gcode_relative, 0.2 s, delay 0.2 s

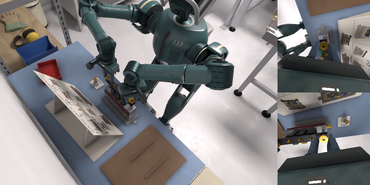R 420 -87 182, 1 0 -100, 8 -100 0, 34. L 419 85 184, 0 1 -100, 91 -40 -1, 34. Base. Camera 759 438 984, -41 -38 -83, -74 67 6

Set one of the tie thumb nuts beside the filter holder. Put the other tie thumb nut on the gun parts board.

T1 G91 G1 X0.0 Y0.0 Z0.0 A0.5 B0.1 C-23.8 S34.2
T2 G91 G1 X-0.2 Y-0.2 Z0.3 A0.0 B0.0 C-23.9 S34.2
